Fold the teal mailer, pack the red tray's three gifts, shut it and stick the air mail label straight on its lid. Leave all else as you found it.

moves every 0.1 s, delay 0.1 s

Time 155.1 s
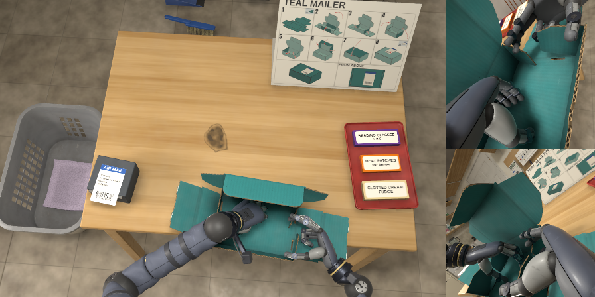C566 R551827331402510519518488598089t520498625i524605625m503598628r490541566l478539559e584824220 L524842343499600504418502443052t514488624i521421626m504419625r488418621l472416609e437820295

R501506504500500500500
R502505506
R502504507499500500500
R502504507499500500500
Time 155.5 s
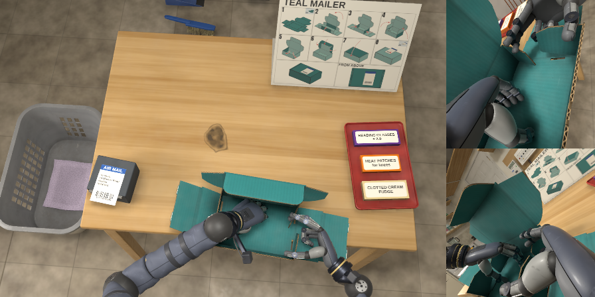C566 R551827331402510519518489598088t519498625i524605625m503597628r490541566l478539559e585824220 L524842343499600504418501443052t514488624i521421626m504419625r488418621l472416609e437820295

hold
Rt488500499
Rt486496498
Rt485494498
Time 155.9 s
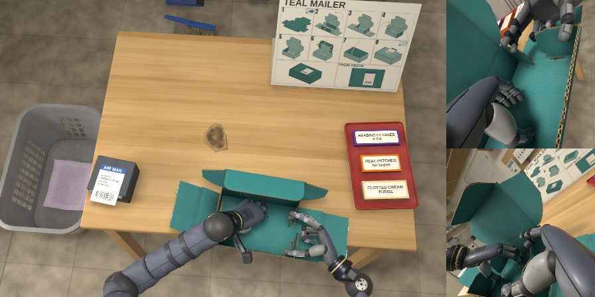C566 R551826332402510519518490598087t517498625i524605625m504596628r490541566l478539559e586824221 L524842343499600504418501443052t514488624i521421626m504419625r488418621l472416609e437820295

R501506503500500500500t493508500
Rt495520500
Rt495521499
Rt494508499
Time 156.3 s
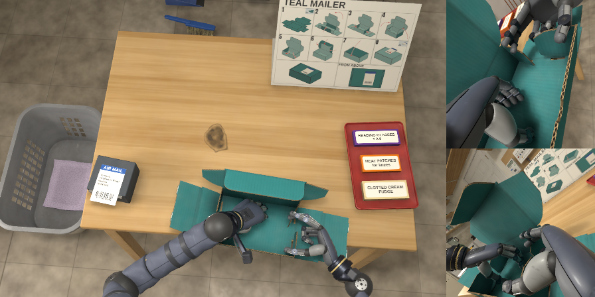C566 R551826332402510519518491598077t518508625i524605625m504596628r490541566l478539559e586824221 L524842343499600504418501443052t514488624i521421626m504419625r488418621l472416609e437820295

Rt494496499m498503500
Rt494491499m498507499
Rt494494499m499509499
hold
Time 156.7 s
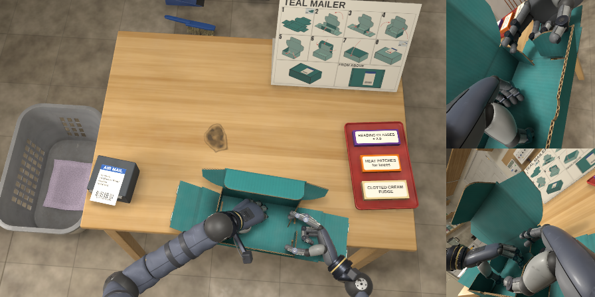C566 R551826332402510519518490598077t518509624i524605625m505598628r490541566l478539559e586824221 L524842343499600504418501443052t514488624i521421626m504419625r488418621l472416609e437820295

hold
hold
hold
Rt497516500m497498498
Rt497517500
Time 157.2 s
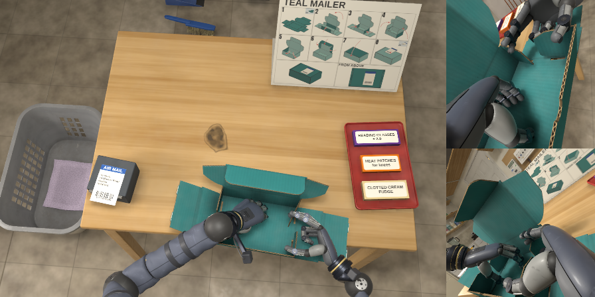C566 R551826332402510519518490598080t519508624i524605625m506602628r490541566l478539559e586824222 L524842343499600504418501443052t514488624i521421626m504419625r488418621l472416609e437820295

Rt497513500m497499498
Rt497500501m498505499
Rt498495501m498508499
Rm498510498
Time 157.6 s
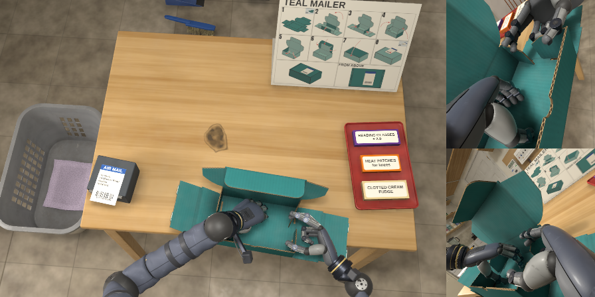C566 R551827332402510519518489598064t519522625i524605625m506598626r490541566l478539559e585824221 L524842343499600504418501443052t514488624i521421626m504419625r488418621l472416609e437820295

Rm498509498
hold
hold
hold
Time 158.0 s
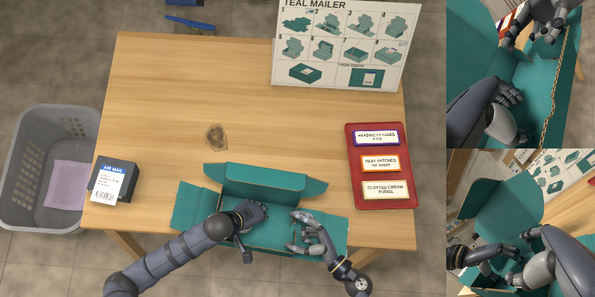C566 R551827332402510519518489598072t519518626i524605625m507604625r490541566l478539559e585824222 L524842343499600504418501443052t514488624i521421626m504419625r488418621l472416609e437820295

R502505502498500500500
R502505501497500500500
R501505501
R501505501497501501500
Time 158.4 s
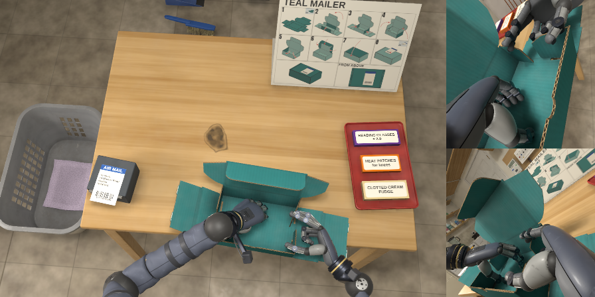C566 R551827332402510518517490598072t519518626i524605625m507605625r490541566l478539559e586824221 L524842343499600504418501443052t514488624i521421626m504419625r488418621l472416609e437820295

R501506501496501501500
R501506501496500500500
R501505501497500500500
hold
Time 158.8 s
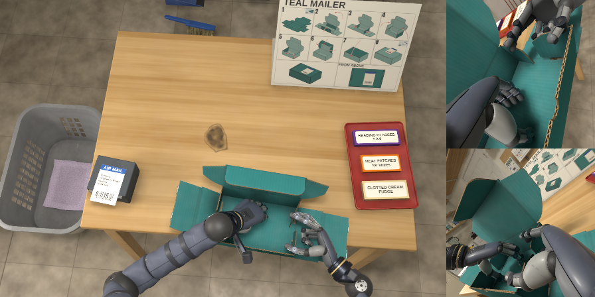C566 R551827331402510518517493598072t520518626i524605625m508605625r490541566l478539559e586824220 L524842343499600504418501443052t514488624i521421626m504419625r488418621l472416609e437820295

hold
hold
Rt498504499m495487500
Rt498506499
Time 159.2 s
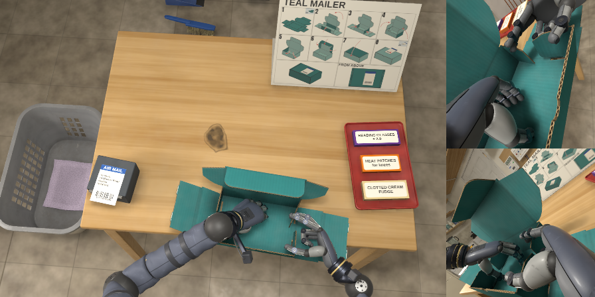C566 R551827331402510518517493598072t520518626i524605625m508604625r490541566l478539559e586824220 L524842343499600504418501443052t514488624i521421626m504419625r488418621l472416609e437820295

Rt498505499m495490500
R501504503t497500500m498502500
Rt497495501m499508500
Rt497493501m500510499
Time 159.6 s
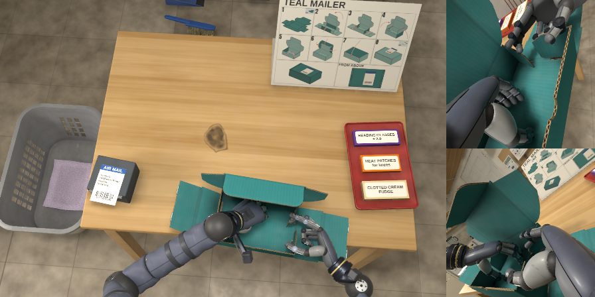C566 R551827331402510518518494598062t521522625i524605625m504593625r490541566l478539559e587824220 L524842343499600504418501443053t514488624i521421626m504419625r488418621l472416609e437820295

Rt497493500m500510499
hold
hold
hold
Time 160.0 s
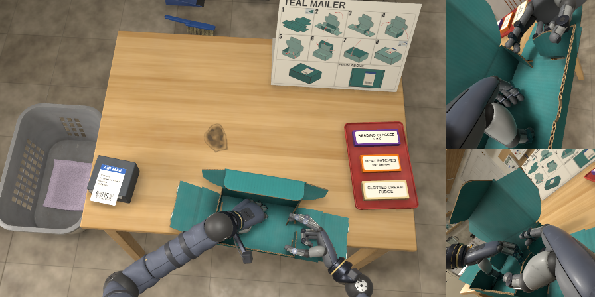C566 R551827331402510518517494598072t521515625i524605625m506598625r490541566l478539559e587824220 L524842343499600504418501443052t514488624i521421626m504419625r488418621l472416609e437820295

hold
hold
hold
hold
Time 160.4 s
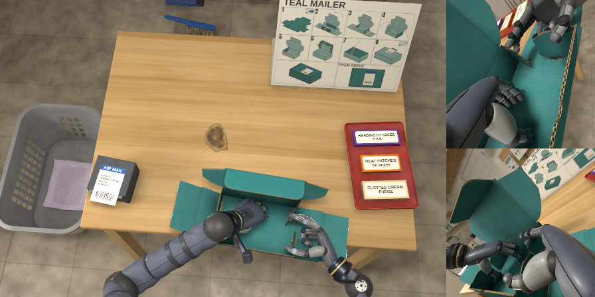C566 R551827331402510518517494598072t521514625i524605625m506599625r490541566l478539559e587824220 L524842343499600504418501443052t514488624i521421626m504419625r488418621l472416609e437820295

hold
hold
hold
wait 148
R502496503t498500500m498503500
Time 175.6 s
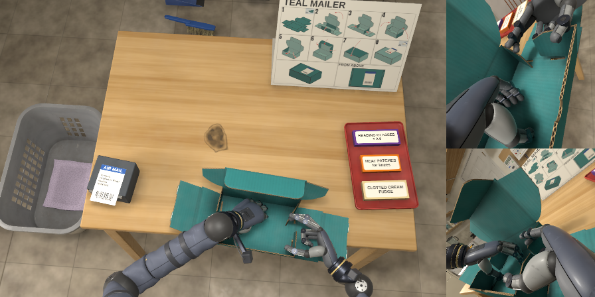C566 R551827331402510518517494598072t521514625i524605625m506599625r490541566l478539559e587824220 L524842343499600504418501443052t514488624i521421626m504419625r488418621l472416609e437820295

R502489505t499500500m500501500
R503486509497501501500t501499500i500501500
R504487512494500501500t500491500
R505487515492500501500t497486500i500498501m501497501
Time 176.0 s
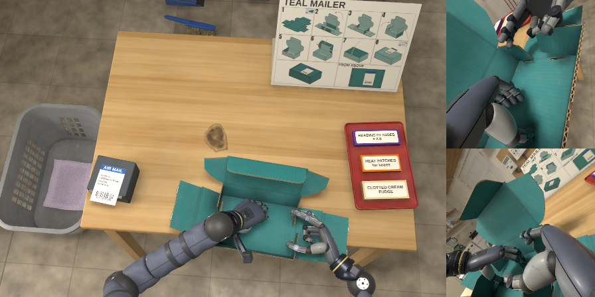C566 R552823333402510518518497598074t520514625i524606624m506600625r490541566l478539559e589823221 L524842343499600503418501443053t514488624i521421626m504419625r488418621l472416609e437820295

R506489517490500502500t496487500i500495501m500496501
R506489518489500502500t496492499m500495500
R506490517490501501500i500495500
R504494511494501501500i500494500m500498500
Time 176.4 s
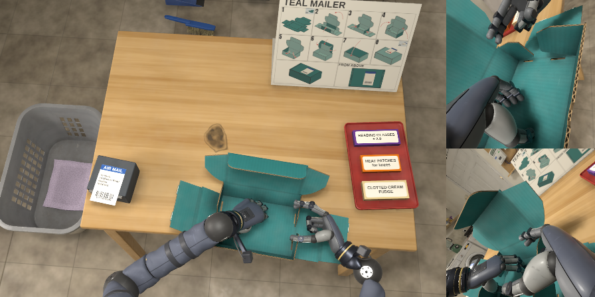C566 R555817340402510516518512598083t516500625i524600626m506596625r490541566l478539559e600821228 L524842343499600503418501443053t514488624i521421626m504419625r488418621l472416609e437820295

hold
R500501502
hold
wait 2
R500506503501500500500t499504500i500496500m500495500
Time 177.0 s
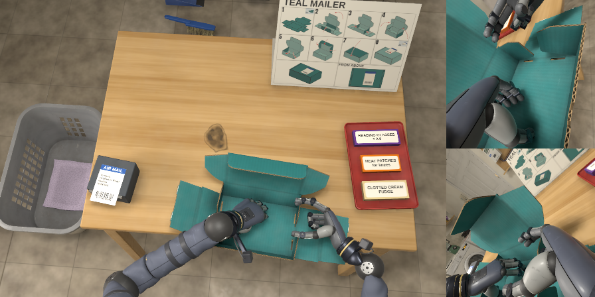C566 R555816342402510517518515597080t516499624i524595626m506595625r490541566l478539559e603820231 L524842343499600503418501443053t514488624i521421626m504419625r488418621l472416609e437820295

R500511505
R500512504502499499500t500501500i500499500m501500500
R500511502502500499500t500512500i500495500m500495499r500500499l501501499
R500509502501500500500t500501500i500498500m500499500r500499500l501500500
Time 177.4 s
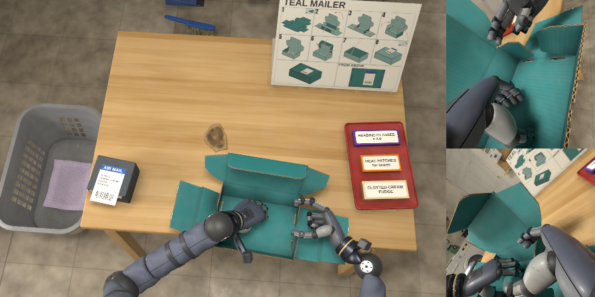C566 R555819343402511516518513598074t515502624i524591626m506591625r490541566l478539559e601822232 L524842343499600503418501443053t514488624i521421626m504419625r488418621l472416609e437820295

R500507501t500510500i500496500m500494499r500500499l500500499
R499506499t500495500i500501500m500501501r500500501l500500501
R498507496t500496500
R497506495m500503501
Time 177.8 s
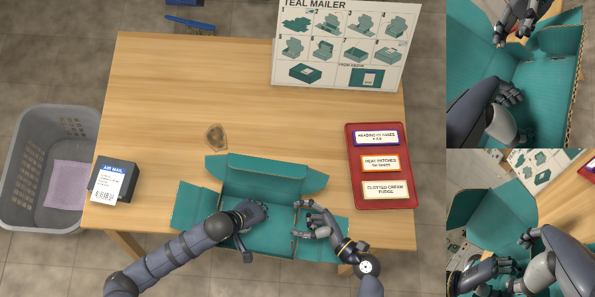C566 R555822342402510517518512598064t515509625i524588626m507588625r490540566l479539559e599822231 L524842343499600503418501443053t514488624i521421626m504419625r488418621l472416609e437820295

R498505496m499502500
R498504497
R499504498m497502500 L498510501
L498502500
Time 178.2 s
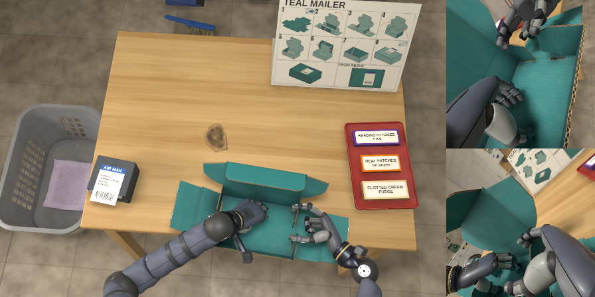C566 R554823340402510517518511598071t515504624i524590626m508590626r490540567l479539560e598822229 L524842343499600504418501443053t514488624i521421626m504419625r488418621l472416609e437820295

R500503501 L499491498500501499500
Rm497502499 L502475488501503498500
Rm496502499 L505464476502505497500t501501500i500499500m500499501
L507461468502506497500
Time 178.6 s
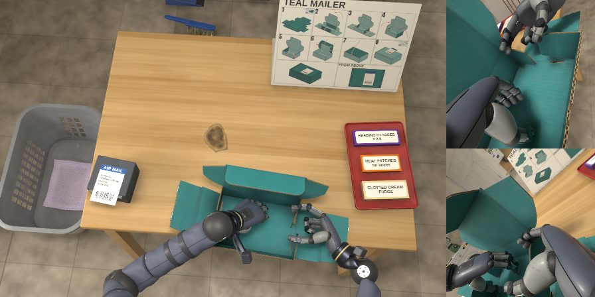C566 R554824340402510517518511598071t515504624i524590626m508589626r490540567l479539560e597822228 L524837341500600504417502444052t515487625i521419626m504419625r488418621l472416609e437820296

Rm496503500 L508464466501506497500
R501504501 L508475463501506497500t500501500
L507487459502506496500
L505499456502506495500
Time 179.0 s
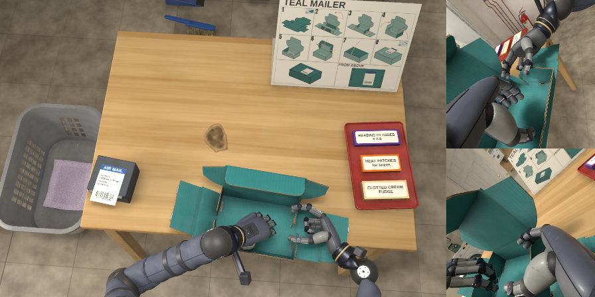C566 R554824340402510517518511598071t515504624i524590626m507589625r490540567l479539560e597822228 L527822326505600506412508452054t515488625i521418626m504418626r488418621l472416609e439820297

L504508455502505494500
Rm496504500 L505516459502505495500
L506522464501505495500
L506531475500504496500
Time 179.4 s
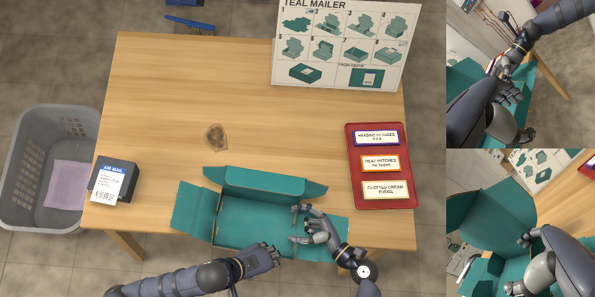C566 R554824339402510517518511598071t515504624i524590626m507589625r490540567l479539560e597822228 L530824307514599509410516460055t515488625i521418626m504418626r488418621l472416609e435825285

L505535485499503496500
L503524494
Rm496504500
L501501501
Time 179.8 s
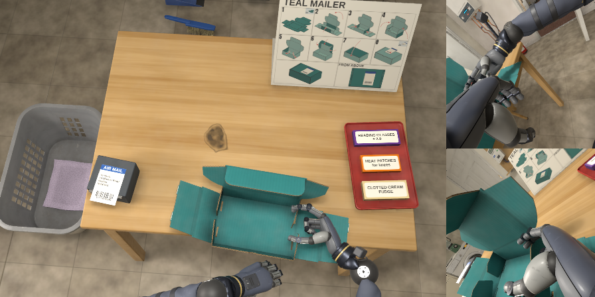C566 R553823339402510517518511598071t515504624i524590626m507590625r490540567l479539560e597822228 L532836299519598508409521464055t515488625i521418626m504418626r488418621l472416609e428826275

hold
hold
hold
L500500502
hold
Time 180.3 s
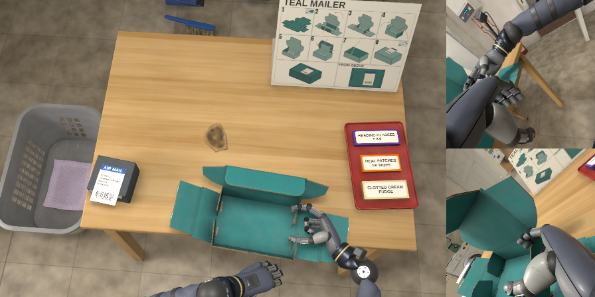C566 R554823339402510517518511598071t515504624i524590626m506590625r490540567l479539560e597822228 L532836299519598508409521464055t515488625i521418626m504418626r488418621l472416609e428826275

hold
hold
Rm495504501 L501500506
L502500511
L502500513
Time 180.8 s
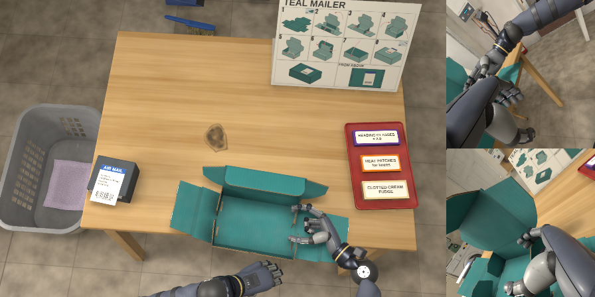C566 R554823339402510517518511598071t515504624i524590626m506590625r490540567l479539560e597822228 L532836300519598508409521464055t515488625i521418626m504418626r488418621l472416609e428826275

L502501511
Rm496503499 L502501510
L502500510
L502500510
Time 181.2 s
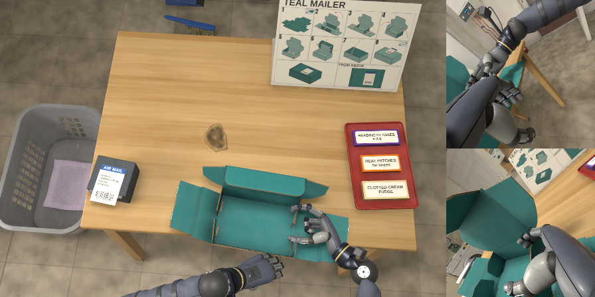C566 R554823339402510517518510598071t515504624i524590626m506590626r490540567l479539560e597822228 L533836304519598508409521464055t515488625i521418626m504418626r488418621l473416609e429825279

Rm496503499 L502501509
hold
L500500502
hold
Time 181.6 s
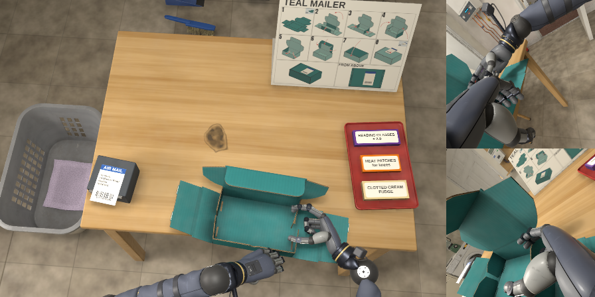C566 R554823339402510517518510598071t515504624i524590626m506589625r490540567l479539560e597822228 L534836307520598508409521464055t515488625i521418626m504418626r488418621l473416609e430825281

hold
R501506500504500499500
R501508500509500498500m497504500
R500509500510500499500
R500508500509500499500 Ll499499499
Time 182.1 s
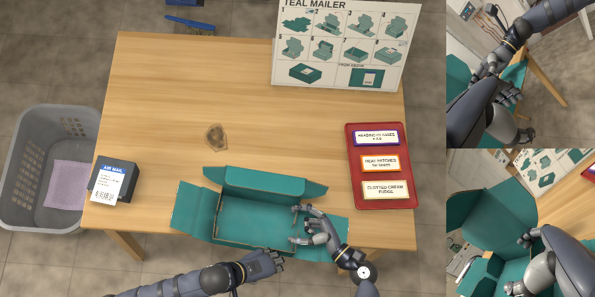C566 R554824339402511517518502598071t515504624i524590626m506590625r490540567l479539560e594824228 L533836307519598508409521464055t515488625i521418626m504418626r488418621l473416609e430825281

R500507500507501499500
R500506500505500499500
R499505501502500499500 Ll499499500
R499504501501500499500m498501501 Ll499500500
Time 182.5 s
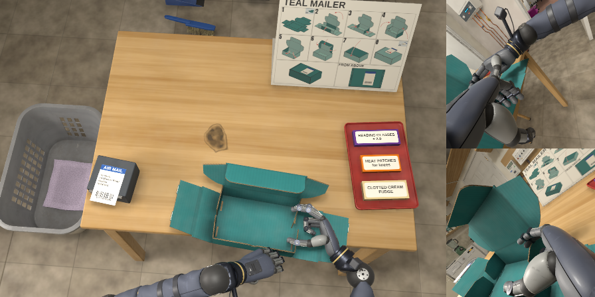C566 R553826339402510519518489598072t516504625i524590626m506592625r490540567l479539560e588826228 L533836307519598508409521464055t515488625i521418626m504418626r488418621l473416609e430825281

R499504501t497500500
Rm498500501
Rt497505500i500498500m500498500r500500499l500500499
Rt498512500i499495500m500494499r500500497l500500498 Ll500500501
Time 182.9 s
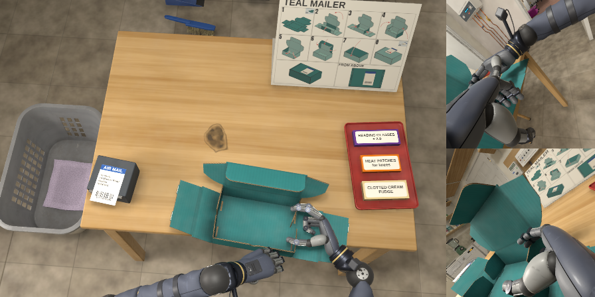C566 R553826339402511519518487598072t518504625i524590626m506593626r490540567l479539560e587826228 L533836308519598508409521464055t515488625i521418626m504418626r488418621l472416609e430825281

Rt498520499i499490500m500490499l501500497
R499504499t498516499i499492500m500490499r500500497
R499504498t498504500i500498500m499495500r500500497l501501497 Ll501500500
Rt497494500i500503500m499501500r500500497 L499500496
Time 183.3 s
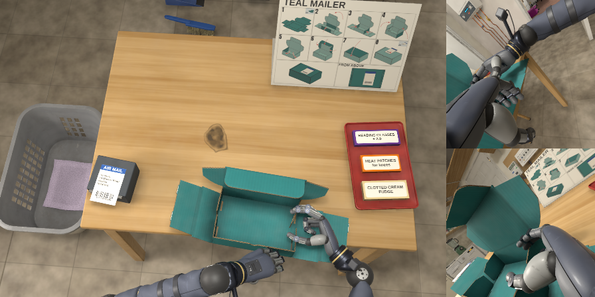C566 R553827339402511519518487598047t518520624i523581626m507584625r490540564l479539557e587826228 L533836308519598508409521464055t515488625i521418626m504418626r488418621l472416610e430825281

R500503499t497490500i501505500m499503500r500500497l500500498 L498500492500501500500
Rt497489500i501505500m499504500r500500497l500500498 L494499488500501499500
Rt496490500r500501498 L488497489500502498500
R499504499t495491500i500503500m499503500 L474493499501504495500
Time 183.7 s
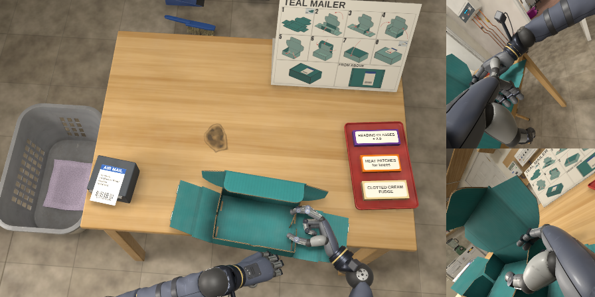C566 R553827339402511519518488598054t520516625i524585626m507585625r490540560l479540554e587826227 L532836304520598508409522465055t515488625i521418626m504418626r488418621l473416609e428825279

Rt495492500r499501501l500500501 L460488511502506492500
Ri500502500m499502500r499500502l500500502 L455487516502507491500
Rt494493500r500500503l500500503 L457487517502507491500
L459488518502507491500
